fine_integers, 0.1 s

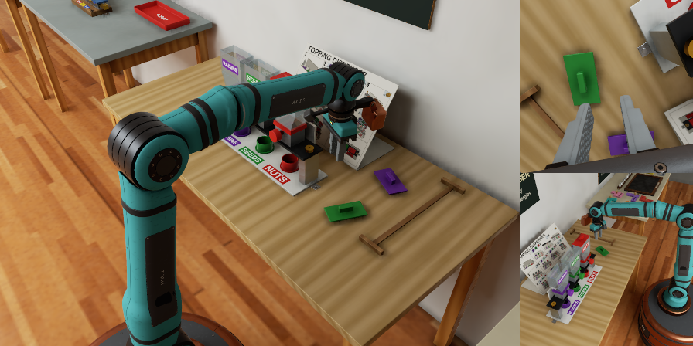R 693 74 195, 0 0 -100, 27 96 0, 29. Base. Camera -52 -683 1000, 41 65 -64, 82 -56 -4
69293,7383,19509,-4229,-31096,-69,2912,0,0,0

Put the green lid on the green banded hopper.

69299,3797,14238,-5236,-30963,-1,2912,-1,-1,-3
